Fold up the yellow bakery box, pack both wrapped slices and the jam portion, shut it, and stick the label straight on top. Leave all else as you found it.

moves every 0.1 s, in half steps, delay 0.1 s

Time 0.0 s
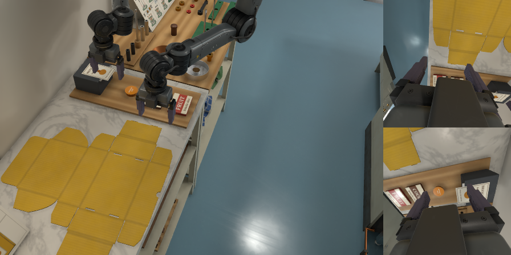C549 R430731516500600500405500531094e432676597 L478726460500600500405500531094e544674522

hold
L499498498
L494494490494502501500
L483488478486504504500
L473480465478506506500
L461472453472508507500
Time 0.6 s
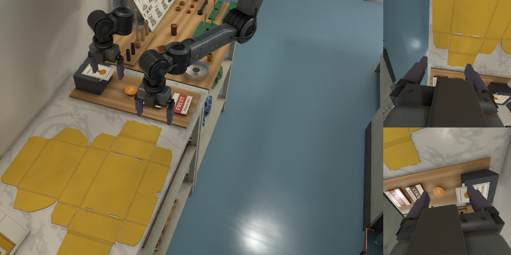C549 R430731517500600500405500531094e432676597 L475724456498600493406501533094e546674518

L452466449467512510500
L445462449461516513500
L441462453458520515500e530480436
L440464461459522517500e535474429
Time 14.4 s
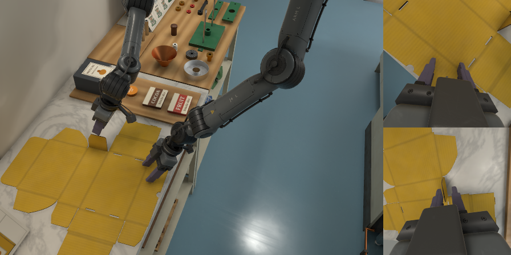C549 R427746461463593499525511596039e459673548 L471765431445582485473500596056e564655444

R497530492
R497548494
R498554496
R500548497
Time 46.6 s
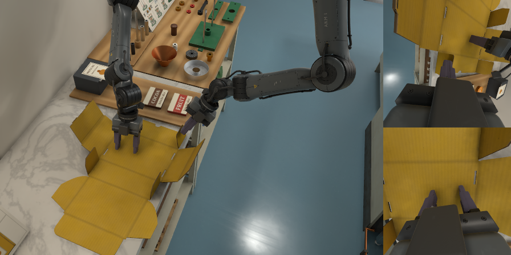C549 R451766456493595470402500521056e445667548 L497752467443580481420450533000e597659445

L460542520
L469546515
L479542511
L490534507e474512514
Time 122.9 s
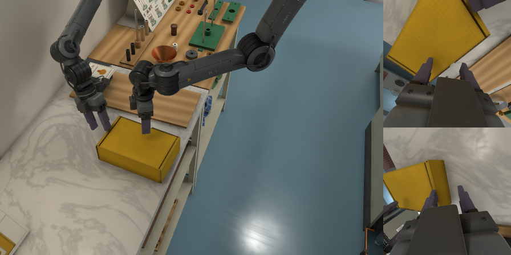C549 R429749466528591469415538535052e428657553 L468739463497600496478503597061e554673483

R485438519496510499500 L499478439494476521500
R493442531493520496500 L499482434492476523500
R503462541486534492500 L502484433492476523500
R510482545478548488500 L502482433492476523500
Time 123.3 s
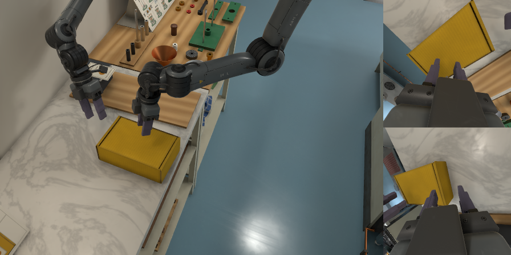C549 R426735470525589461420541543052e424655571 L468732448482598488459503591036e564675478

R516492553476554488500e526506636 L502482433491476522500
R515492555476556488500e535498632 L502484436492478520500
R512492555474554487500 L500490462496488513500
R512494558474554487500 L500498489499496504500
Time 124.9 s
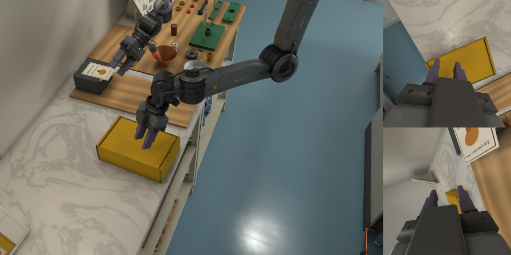C549 R436728521441547434536588531052e488656630 L468728434469593479443500582036e570674474

R514498567476556488500
R511502565477554489500
R497520550483542492500e557508466
R487540532487530493500e526520464
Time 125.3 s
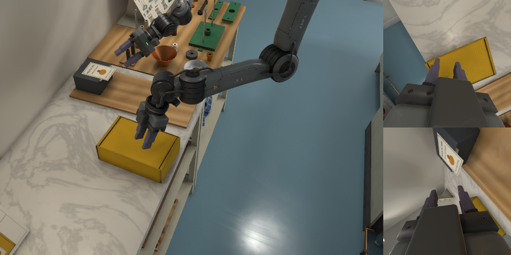C549 R439728536422543456550587496052e510654626 L468728434469593479443500582036e570674474

R475544509493516499500e503528465
R476542494499506499500e489528471
R484526493
R496508499500500500500
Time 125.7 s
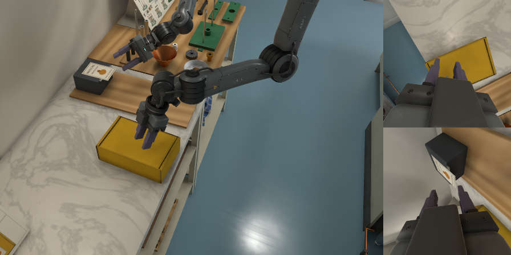C549 R435737539417543464551585484052e512659619 L468728434469593479443500582036e570674474

hold
hold
hold
hold
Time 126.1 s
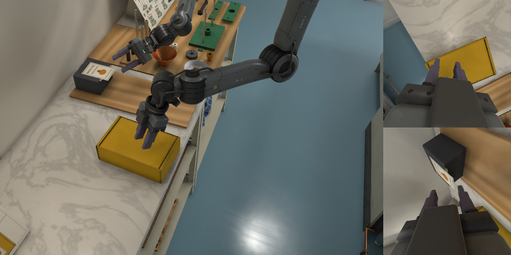C549 R434738539417543464551585484052e511660618 L468728434469593479443500582036e570674474

L499500499
L497500497
L498500496
hold
hold
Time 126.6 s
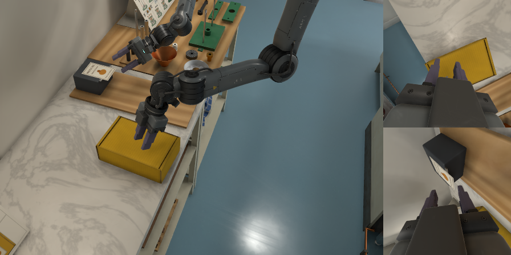C549 R434738539417543464551585484052e511660618 L468728434469593479443500582036e570674473

R477512489
R455524480
R457522479500498500500
R471516487
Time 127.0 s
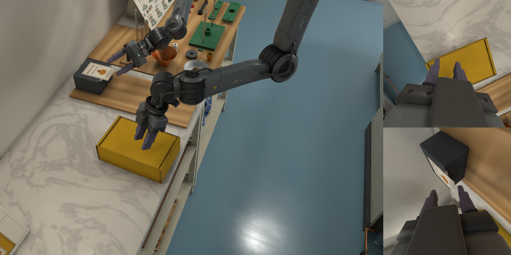C549 R428741536417543464550585484052e509663615 L468728433469593479443500582036e570674473

R487508496
R497502497
hold
hold
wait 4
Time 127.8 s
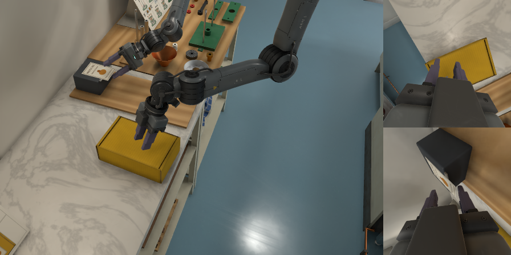C549 R425743535417543464551585484052e506665613 L468728434469593479443500582036e570674473

hold
R501500499500500500460
R501500499500500500460
R500500500500500500460
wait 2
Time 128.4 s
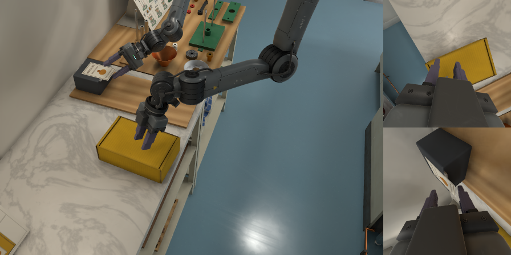C549 R425743535417543464551585484041e506665613 L468728434469593479443500582036e570674473

R500500500500500500460
hold
hold
hold
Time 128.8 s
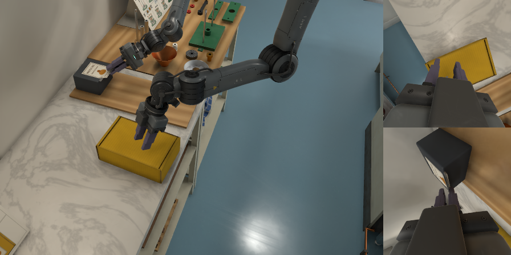C549 R425743535417543464551585484011e506665613 L468728434469593479443500582036e570674473

hold
hold
L500500500
R503496500
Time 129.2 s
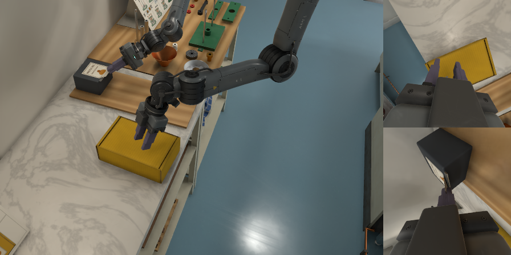C549 R425743535417543464551585484000e506665613 L468728434469593479443500582036e570674473

R504484498
R507470498
R511456497
R517446494500494500500e502476532
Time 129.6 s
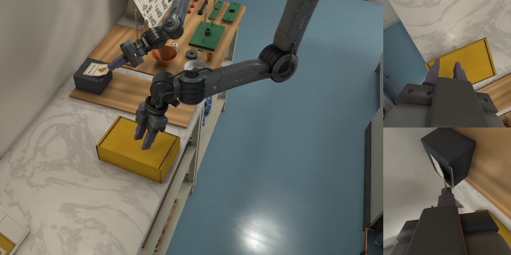C549 R427738535417543464551585484000e507664615 L468728434469593479443500582036e570674473

R528440488500484500500e490466548
R535442480500474500500
R540452469499466501500
R538468453499464501500
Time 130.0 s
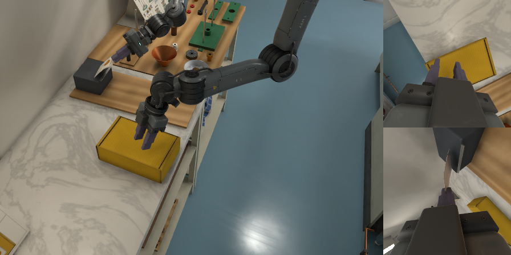C549 R433725531424543452553585492000e506657624 L468728434469593479443500582036e570674473

R532486440500464500500
R529498428500462500500
R529504423500462500500
R529506423500464500500
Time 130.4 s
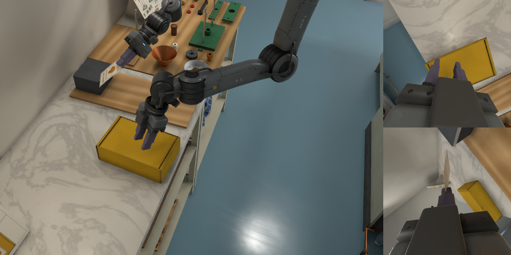C549 R441723517440543432553585507000e496655629 L468728434469593479443500582036e570674473

R529506423500464500500
R529506425500462500500e433520481
R529504425500462500500e430520475
R529506425500464500500e437522468
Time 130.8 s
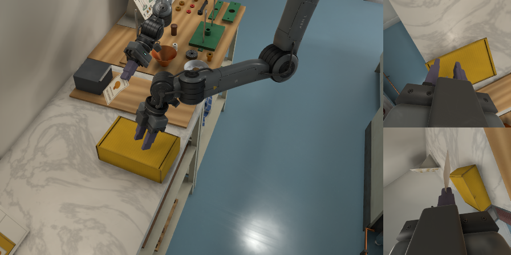C549 R447724500461543418548585522000e484660625 L468728434469593479443500582036e570674473

R529506425499464499500
R529504425500462497500
R530504427501462499500
R529506428500464500500
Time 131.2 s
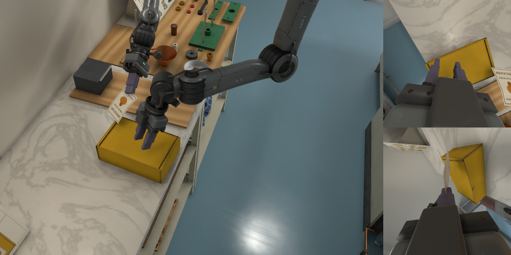C549 R454725483486543411541585534000e470665617 L468728434469593479443500582036e570674473

R532506428500464500500
R529504428500462500500
R529504428500462500500
R528504433501466499500
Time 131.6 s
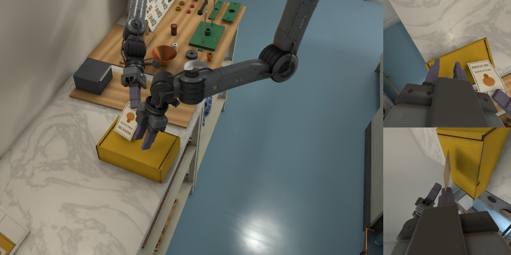C549 R460726467511543410529585544000e459669603 L468728434469593479443500582036e570674473

R526504440501470499500
R518502460500478500500
R508500483500490500500
hold
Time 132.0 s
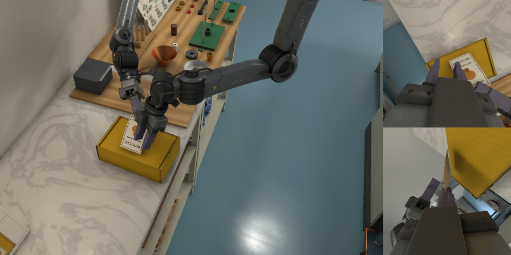C549 R465727456528543414520585549000e451672588 L468728433469593479443500582036e570674473

hold
hold
hold
hold
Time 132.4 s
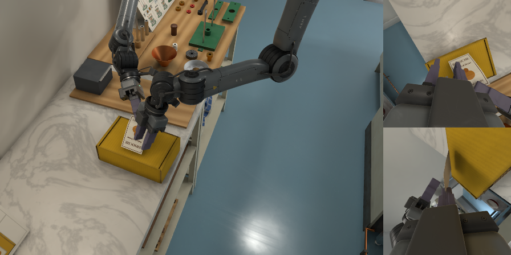C549 R465727456528543414520585549000e451672587 L468728434469593479443500582036e570674473

hold
R497500500
hold
hold
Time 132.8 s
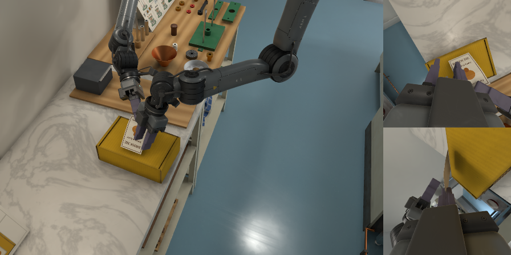C549 R465727456528543414520585549000e451672587 L468728434469593479443500582036e570674473

hold
R503520500 L483514512
R501538501 L465528522
R503542508e501502493 L458532527
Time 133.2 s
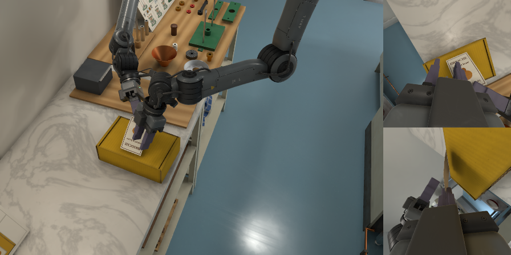C549 R465730456528543414520585549000e451672587 L465731435469593479443500582036e569674473

R505538515e501500499 L463530525
R506536517e507502501 L472532521
R509534514e510504498 L482534513
R506528508e507504496 L489530506
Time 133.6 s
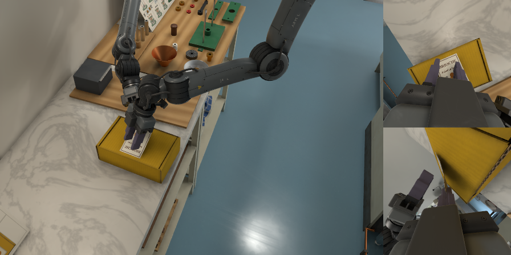C549 R466738459528543414520585549000e452672586 L458738440469593479443500582036e562672472

R502524504e505504494 L494526503
R500514503e503502494 L500522500
Re501500499 L501520501
L500516500
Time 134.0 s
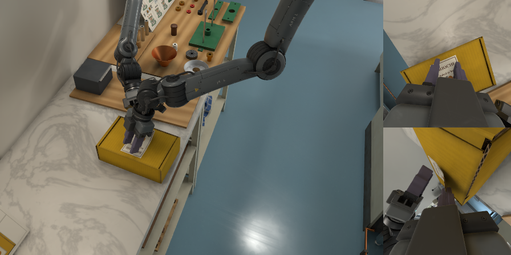C549 R467743460528543414520585549000e454673585 L457744441469593479443500582036e559671472

L500512500
L499510499
L500510500
R497500500500498500500 L501508501
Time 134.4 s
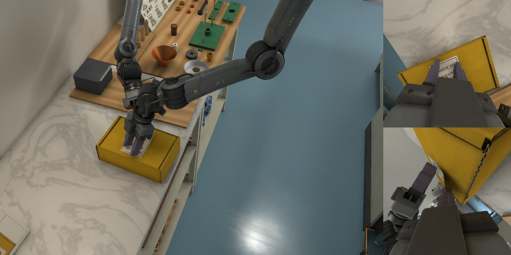C549 R467743460528543414520585549000e454673585 L457747441469593479443500582036e559671472

L503510503
R500500500
hold
hold
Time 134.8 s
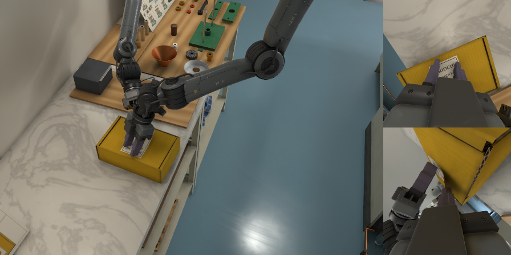C549 R467743460529543414520585549000e453673585 L457747441469593478443500582036e559671472

R500500500500500500520
hold
hold
hold
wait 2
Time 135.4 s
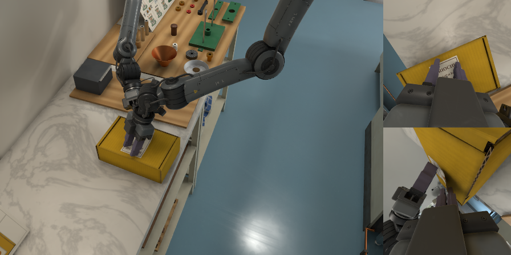C549 R467743460529543414520585549014e453673584 L457747441469593478443500582036e559671472

hold
hold
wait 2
R500500503
R500496503
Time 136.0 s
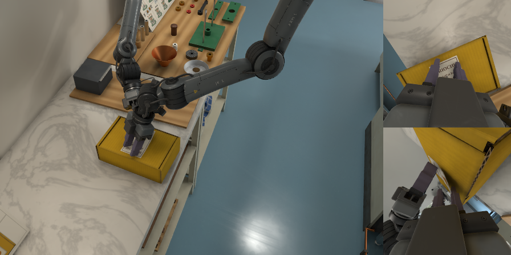C549 R467743460529543414520585549020e453673584 L457747441469593478443500582036e559671472

R496490513
R491484530
R483476550
R478468567
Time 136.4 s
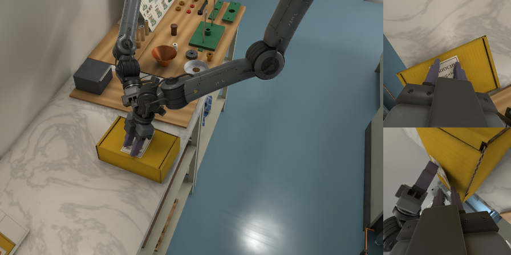C549 R466740463529543414520585549020e452672588 L457747441469593478443500582036e559671472

R467462568 L502502504
R455458551 L503490506
R446456537 L508482521
R443456534 L517484543
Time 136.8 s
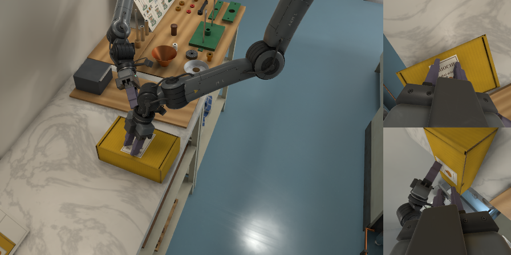C549 R458732477529543415520585550020e447665602 L457746442469593479443500582036e559671472

R456466527 L520502549
R482484513 L512518528
L506520505
L503516500
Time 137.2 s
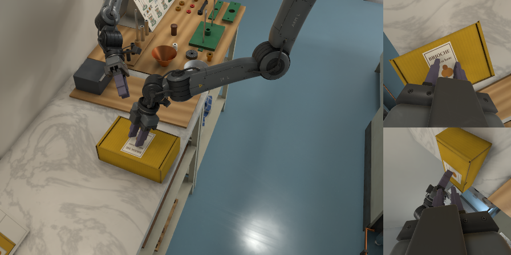C549 R449725483529543415520585550020e442659608 L461746450469593479443500582036e564673475

L500510503
hold
L502502504
L502488507
